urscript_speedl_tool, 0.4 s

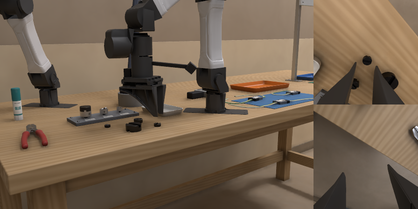R -481 94 792, 2 100 0, 98 -1 -20, 75. L 0 180 807, 0 100 -1, -41 -1 -91, 33. Camera 221, 0 20 98, 100 2 0

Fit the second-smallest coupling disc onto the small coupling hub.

speedl(in_tool([0.000, 0.000, 0.000, 0.00, 0.00, 0.00]), a=5) # right
rq_move(0) # right
speedl(in_tool([0.000, 0.005, 0.022, 0.01, 0.01, 0.05]), a=5) # left
rq_move(143) # left
